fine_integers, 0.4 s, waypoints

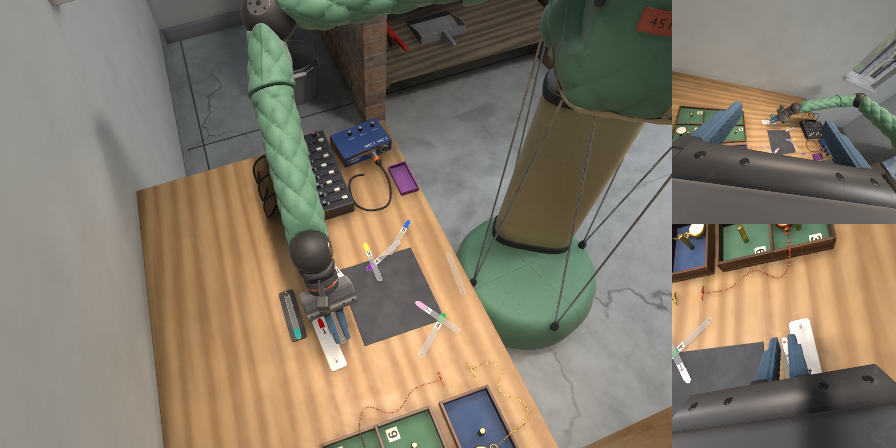R 669 -507 882, 47 38 -80, 62 -79 -1, 12. L 738 -25 1432, 7 -94 -32, -94 -17 29, 110. Camera 1013 -342 1896, -51 -21 -83, -27 96 -8
66880,-50732,88226,-26405,-9069,-8844,1187,73784,-2496,143154,16614,-11195,8927,11000

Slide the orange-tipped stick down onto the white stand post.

67931,-50974,88188,-26420,-9061,-8836,840,73755,-2454,143183,16603,-11194,8944,11000
